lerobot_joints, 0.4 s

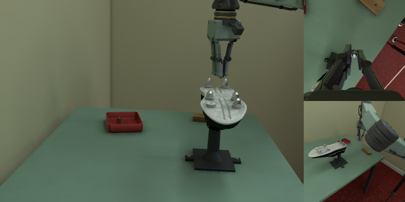R joints -61 114 69 116 59 97 -156, 607 -31 208, 0 0 -100, -100 -8 0, 13. Torso joints 618. Base. Camera 1123 998 399, -27 -93 -25, -96 28 3
{"j1.pos": -61.0, "j2.pos": 113.7, "j3.pos": 68.8, "j4.pos": 116.2, "j5.pos": 59.1, "j6.pos": 96.9, "j7.pos": -156.4, "grip.pos": 11, "t1.pos": 617.9, "forward.pos": 0.0, "left.pos": 0.0, "turn_left.pos": 0.0}

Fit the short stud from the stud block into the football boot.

{"j1.pos": -65.7, "j2.pos": 115.9, "j3.pos": 69.1, "j4.pos": 104.4, "j5.pos": 59.2, "j6.pos": 101.7, "j7.pos": -157.9, "grip.pos": 0, "t1.pos": 618.3, "forward.pos": 0.0, "left.pos": 0.0, "turn_left.pos": 0.0}
